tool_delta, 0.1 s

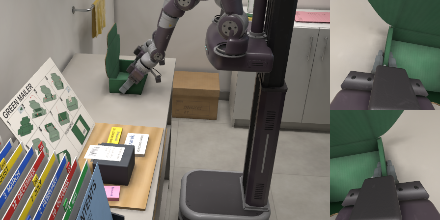R -140 859 1981, -61 78 11, 10 -5 99, 15. L -160 859 1760, -63 78 1, 9 6 99, 15. Base. Camera 881, 1 48 88, 100 -2 0

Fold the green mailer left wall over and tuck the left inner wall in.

R502499499504504502513 L502499499496502498513 B500500500
